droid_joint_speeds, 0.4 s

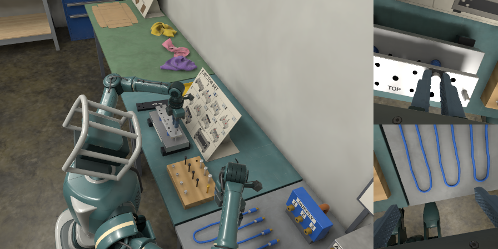R joints 123 55 -89 106 -63 111 -124, 384 -251 247, 0 0 -100, 0 -100 0, 110. L joints 120 63 -109 103 105 -95 38, 434 323 132, 0 1 -100, -2 -100 -1, 14. Torso joints 278. Base. Camera 15 -673 1140, 32 66 -68, 92 -39 5

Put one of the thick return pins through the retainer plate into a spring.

[0.00, -0.01, 0.00, -0.01, 0.00, 0.00, 0.00, 0.00, 0.02, 0.00, -0.04, 0.02, 0.00, 0.03, 0.00, 0.73, -0.003, 0.000, 0.000, 0.000]
